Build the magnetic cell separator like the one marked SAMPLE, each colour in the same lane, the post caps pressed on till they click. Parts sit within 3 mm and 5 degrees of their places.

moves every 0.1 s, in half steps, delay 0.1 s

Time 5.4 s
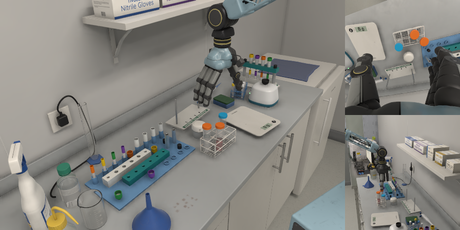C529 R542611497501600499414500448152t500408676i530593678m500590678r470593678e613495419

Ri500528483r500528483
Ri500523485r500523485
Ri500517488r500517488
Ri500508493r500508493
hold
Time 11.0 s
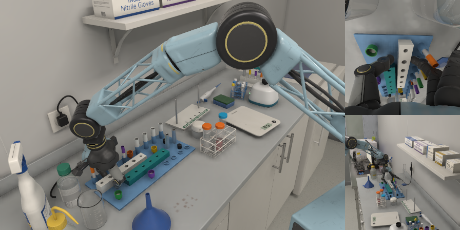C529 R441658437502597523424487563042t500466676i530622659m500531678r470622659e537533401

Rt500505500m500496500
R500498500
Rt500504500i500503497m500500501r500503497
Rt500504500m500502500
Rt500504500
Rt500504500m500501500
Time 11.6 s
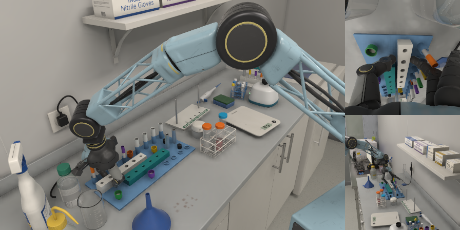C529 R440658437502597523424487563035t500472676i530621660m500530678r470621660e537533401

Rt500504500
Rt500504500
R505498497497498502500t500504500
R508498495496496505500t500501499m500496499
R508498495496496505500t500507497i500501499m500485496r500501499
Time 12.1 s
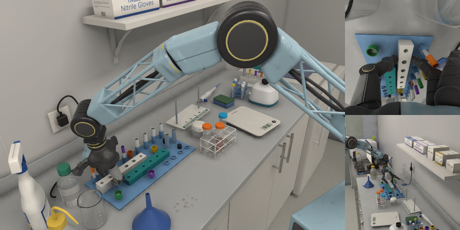C529 R441658437501598521423487563031t500477675i530621660m500531678r470621661e539532402

R507498493495496503500t500514494i500498502m500474491r500498502
R509500492495496503500t500520492i500494504m500469488r500494504
R510498493495496503500i500493505m500471489r500493505
R509498492495496503500i500492506r500492506
R507500493495496503500i500492505m500470489r500492505
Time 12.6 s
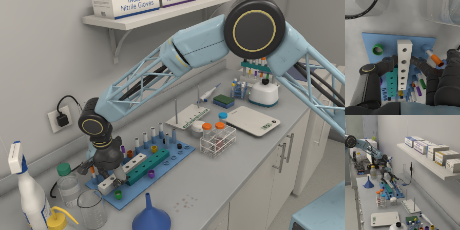C529 R443658435497598517421487560026t500478675i530613667m500527677r470613667e542528404

R507498493496496505500i500492505r500492505
R509498492496496505500
R507498496497498502500i500493504m500470488r500493504
R503500498
R503500498498500501500i500494503r500493504
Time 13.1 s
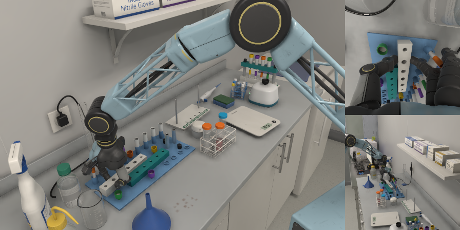C529 R444658433493599514420486558026t500479675i530601674m500528677r470605671e545526405

hold
Ri500497501
Ri500497501r500494503
R502502499i500496501
R495502503497502502500
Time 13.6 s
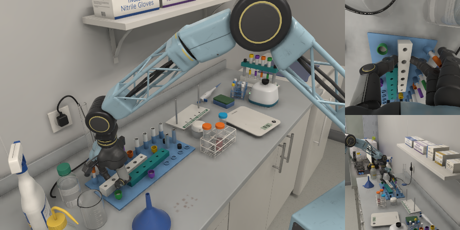C529 R444658434493599514419486558026t500479675i530596676m500527677r470603672e545526406

R488500510493504504500r500493504
R486500511492506505500
R487500513490504507500
R490500511488502508500
R489498509488502510500
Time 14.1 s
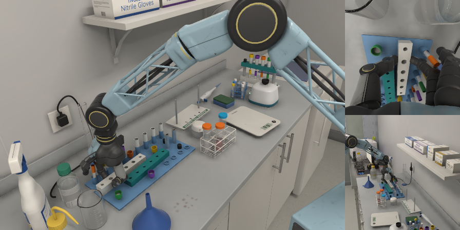C529 R441658436489599507422487562026t500479675i530594676m500527677r470597676e545528411

R489498509488502510500
R491498508488504510500
R490500511489504509500
R490500511491502508500
R493500507493502507500
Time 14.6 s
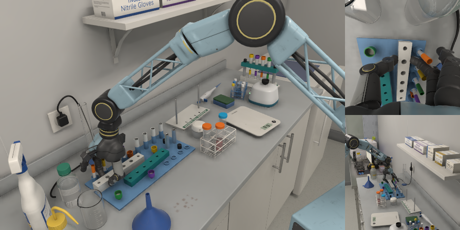C529 R438658438481598497425487565026t500479675i530594676m500527677r470597676e547529419

hold
R500498500
hold
hold
R501498502
hold
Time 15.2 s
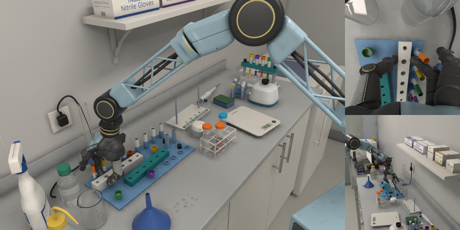C529 R437658439479598496426487566026t500479675i530594676m500527677r470597676e548529420

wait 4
R500496500t500510497m500484496
Rt500501500m500499500
R499496503500500500500t500499500m500501500
R499498503503500498500
R497498502506500494500t500499499m500500499
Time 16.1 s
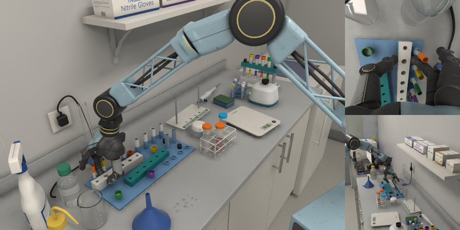C529 R437657439480598497426487566030t500477675i530594676m500530678r470597676e548529420

R497496499505500490500t500498500i500502499r500502499
R498488501507500486500t500496500m500502500
R500478500508500483500
R506454494504498488500t500498500
R513436494t500496500i500512494m500501500r500511494
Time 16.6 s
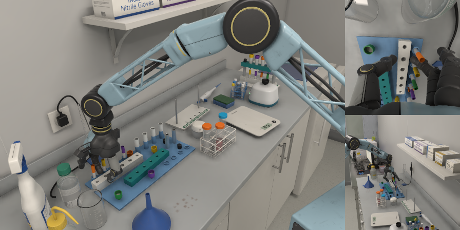C529 R437652439492600502424492565035t500473675i530596675m500531678r470598675e544530415

R525430494499498498500t500496500i500516491m500499500r500516490
R529442498498498497500t500496500i500521488m500498500r500516490
R524468518496504493500i500517489r500514490
R516490540496510491500t500498501i500512491r500511491
R508514549498508489500r500508493
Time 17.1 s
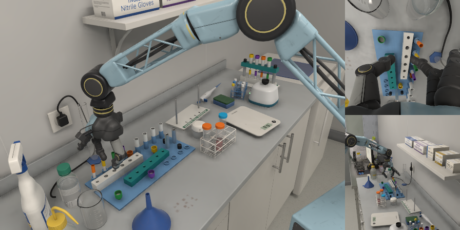C529 R443640442496600500426497567038t500469675i530621660m500530678r470619662e550525415

R505530544499500491500i500503497
R501538528498498494500i500503497
R500538512
R498524501i500504496
R500510500
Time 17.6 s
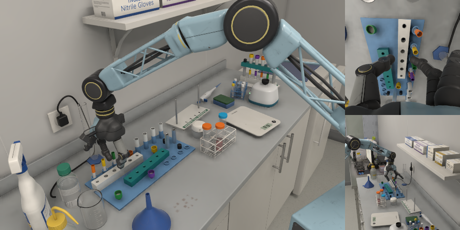C529 R444648448501600499426501567039t500468676i530622660m500530678r470624657e545531420

hold
Ri500503497
hold
hold
R500510500502496499500
R498522501503492501500i500503497
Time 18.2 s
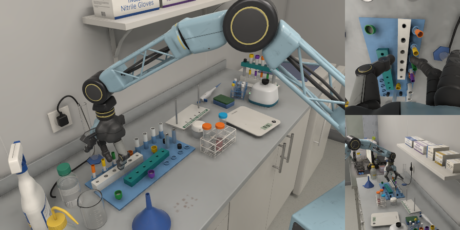C529 R444649449501600500425501566039t500468676i530621660m500530678r470624657e545532420

R498530501503494501500
R501528502
R501528502i500503497
R501526502
R502516499i500503497
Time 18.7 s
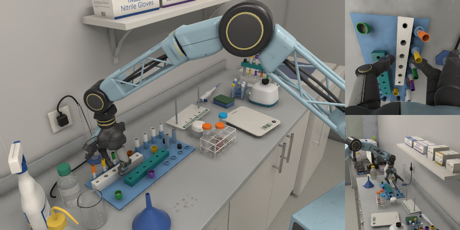C529 R444657449501600501423500564039t500468676i530619662m500530678r470624657e542535420

R502506499i500503497
Ri500503497
Ri500503497
hold
hold
R500500500t500504500i500509492m500497501
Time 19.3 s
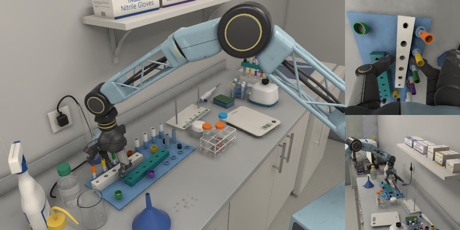C529 R444658449500600501423500564039t500468676i530616665m500530678r470624657e542535420

R502502499t500505500i500509492m500496501
Rt500505500m500495500
R502500499499502498500t500505500m500494500
Rt500505500m500494500
R502500499t500501499m500498499
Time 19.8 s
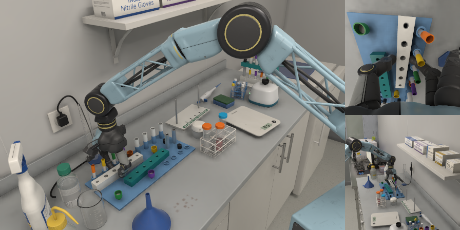C529 R444658449501600500424501565029t500473676i530620661m500525679r470624657e542535420

R503500498498500501500t500510496i500503498m500485494r500497503
R502500499t500518493i500499501m500471487r500493506
Rt500525490i500495504m500463482
Rt500524490i500491507r500492506
R500496500i500491506r500492506
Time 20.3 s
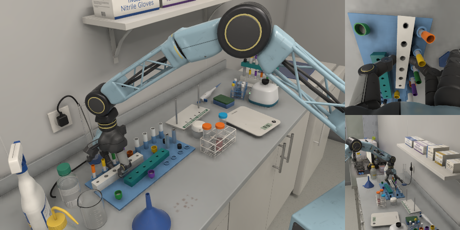C529 R444658448501600500424501565025t500475675i530616664m500524678r470617663e542535421

R500494500i500492505r500492506
R500486500i500492505r500492505
R500480500i500492505r500492505
R503476501i500492505r500493504
R503476501i500493504r500493504
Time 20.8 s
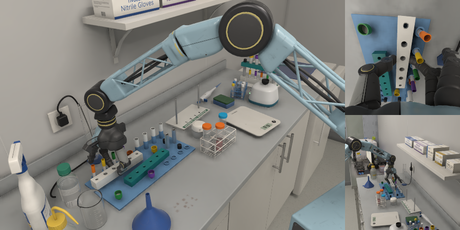C529 R444655448501600500424501565025t500475675i530603673m500524678r470605672e543533420

R500482500
R500490500r500495502
hold
Ri500498500r500497501
Rr500496501
R500498500i500498501
R500496500i500497501r500498501
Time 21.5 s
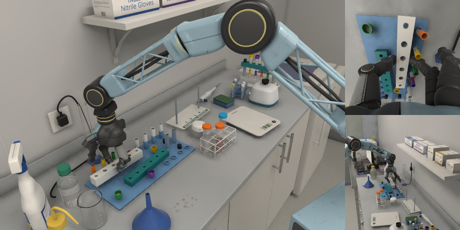C529 R444652448501600500424501565025t500475675i530597675m500524678r470594676e544533420

R500484500
R503472498
R513460491
R525454484498502501500
R543452475498504501500
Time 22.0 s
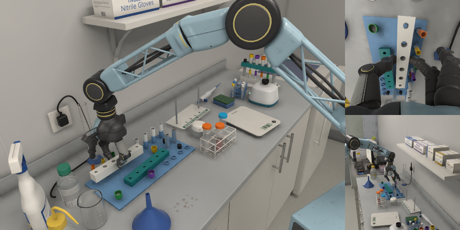C529 R448644446500600499425501566025t500475675i530594676m500524678r470594676e548527418

R557456470498506501500
R571470473
R580486480
R587502487501500497500
R592512491502500496500
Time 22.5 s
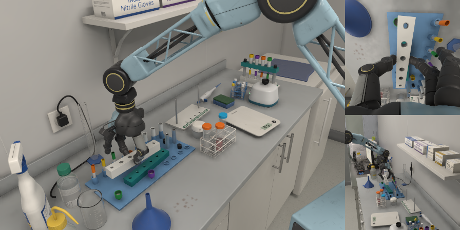C529 R466639440500600499426500567025t500475675i530594676m500524678r470594676e564513413

R591522494502500496500
R589526495502500496500
R590528492
R590528487501502497500
R588526481
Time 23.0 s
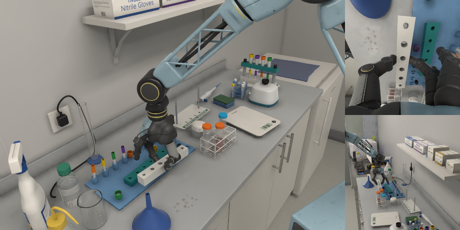C529 R491646438501600501427500568025t500475675i530594676m500524678r470594676e576504409

R586526475500498500500
R580524470500496500500
R574524467499494498500
R559524469499492498500
R545526473499494498500
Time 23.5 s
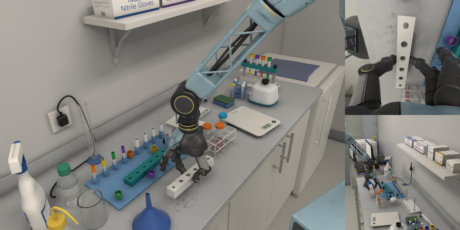C529 R512654430501600501424500565025t500475675i530594676m500524678r470594676e586499405

R527526483499496498500
R512526492
R503520498
R500514500
R500508500
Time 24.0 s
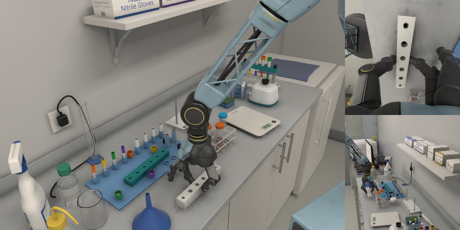C529 R515660428502600500423501563025t500475675i530594676m500524678r470594676e583500406

R500504500
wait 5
R500500500
hold
hold
Rt500512496m500480493
Rt500499500m500499500
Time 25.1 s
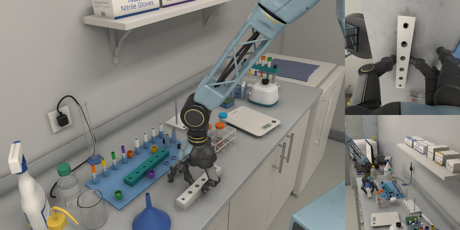C529 R515660428502600501423501563026t500475675i530594676m500524678r470594676e583500406

Rm500501500
hold
Rt500500499
R500500500498500501500t500499500m500501500
R502500503493500507500t500495500i500502499m500504500r500502499
R503500505486500511500t500493500i500515492m500506500r500515492
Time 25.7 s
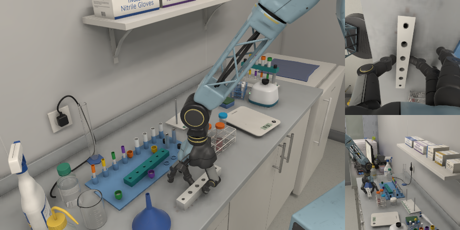C529 R515660427501600499422501563031t500472675i530594676m500527678r470594676e584500408

R507500507480500517500i500517491r500517491e528498536
R508502509475502521500t500497500i500521488m500502500r500516490e532500542
R508502509474502522500i500517488r500515489e531502549
R508502509472502523500i500511491r500513490e529506555
R508502509472502523500e528510558
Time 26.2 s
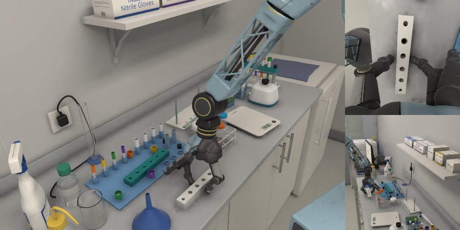C529 R517661429482596477423501564042t500466675i530619662m500532678r470619661e592500419

R508504509472502523500i500505496r500505496e526514562
R508504509472502523500i500509492r500503498e523518566
R507504507477502520500i500508493e520518561
R504502507482502516500i500504496e518516550
R502500503489500509500i500501499e512512533
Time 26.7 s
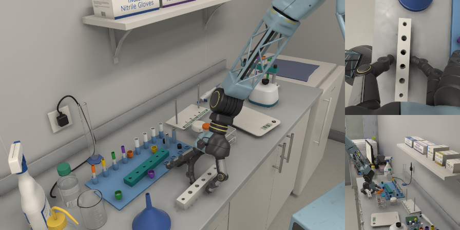C529 R518661430466585459424500565042t500466675i530625657m500532678r470625657e597504434

R501500502495500503500
hold
hold
hold
R500502500t500502501m500497500
Rt500504501m500495500
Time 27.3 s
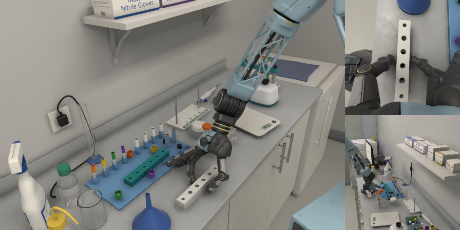C529 R518661430463582456424500565042t500466675i530625656m500531678r470625657e598505436

R497502499498500501500m500495500
Rt500505500m500495500
R499500498t500506500m500495500
Rt500506500m500495500
R499498498t500502500m500501500
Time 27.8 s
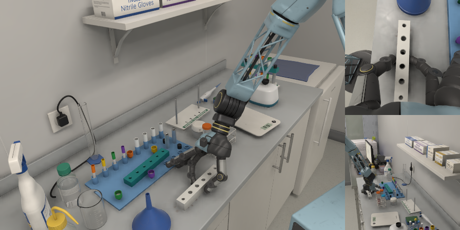C529 R518662430463582456424501565030t500472676i530625656m500525678r470625657e598506437

Rt500505498i500498502m500491497r500499501
Rt500510496i500494505m500483494r500495504
Rt500514495i500493506m500476491r500491507
R500498500i500493506r500492506
R500494500t500514495i500492506r500492506
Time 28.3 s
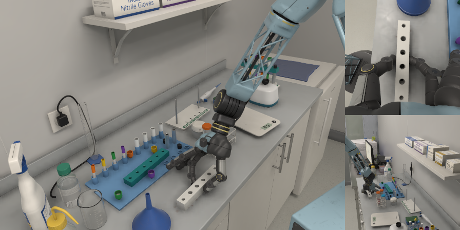C529 R517661430463582456424501565026t500474676i530618663m500524678r470616664e598506437

R500488500i500492506r500492505
R502484499i500492506r500492505
R502480499i500492505r500492505
R501478502r500492505
R501482502i500497502r500492505
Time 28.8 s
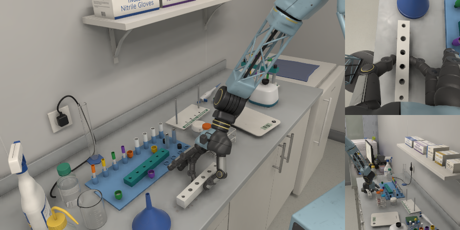C529 R517657430463582456424500565026t500474676i530606671m500524678r470605671e600503433

R500490500i500495503r500491504
hold
Ri500498501r500495502
Ri500499500
hold
R500496500i500498501r500499501
R498482501i500496502
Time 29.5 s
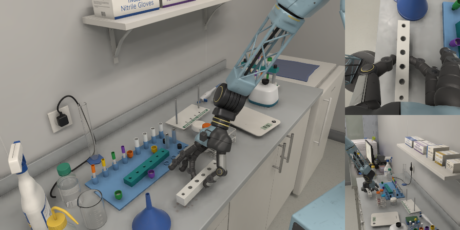C529 R517656430463582456424501565026t500474676i530601673m500524678r470595676e600503432

R496464505
R486446516502498499500
R475434528503496498500
R461426547505496497500i500498501
R453424564504496495500
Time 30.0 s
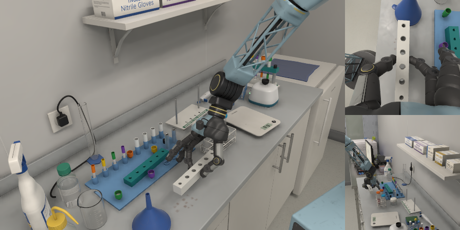C529 R513643434465583457423500564026t500474676i530598675m500524678r470595676e603498424

R449428580504494495500
R454436594503494498500
R466444603502494499500
R479454611500494500500
R488466617498494504500
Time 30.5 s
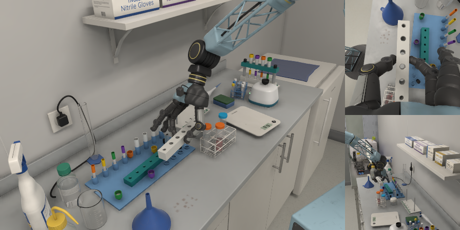C529 R502626459470585457419501559026t500474676i530597676m500524678r470595676e598503431

R495476622494496506500
R504486624492496505500
R506492624490496507500
R506498624489496509500
R508502623489496509500
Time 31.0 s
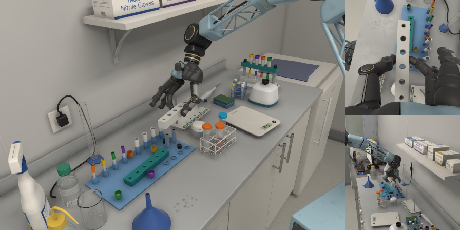C529 R501621492468581450416501555026t500474676i530596676m500524678r470595676e595517453

R511504624488498508500
R511504624490500507500e485584581
R510504622495504503500
R508502619498506501500
R507500614504508500500
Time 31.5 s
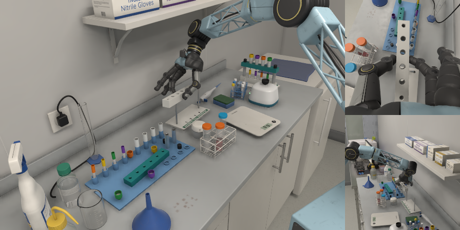C529 R504621526465575444416502555026t500474676i530596676m500524678r470595676e591540475

R506500608509510496500
R503496589512512492500
R500498569512512492500
R498506544508508495500
R499514524505506497500
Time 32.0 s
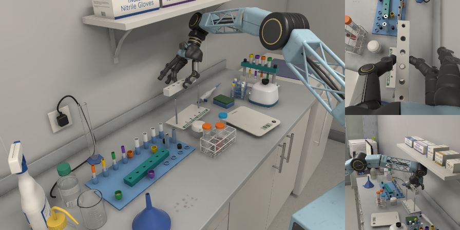C529 R505622551464581453421501562026t500474676i530596676m500524678r470595676e587556484

R499512510
R499504503
R500500500
R499502498
hold
